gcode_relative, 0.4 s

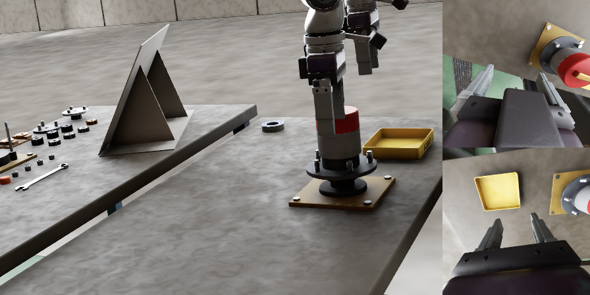R 343 -76 214, -4 0 -100, 8 100 0, 60. L 359 312 196, 0 0 -100, 0 -100 0, 94. Base. Camera 115 1550 520, 33 -90 -27, -94 -31 -12

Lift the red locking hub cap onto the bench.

T1 G91 G1 X11.0 Y-1.1 Z-9.4 A1.0 B11.7 C-26.0 S60.0
T2 G91 G1 X10.7 Y-73.7 Z35.1
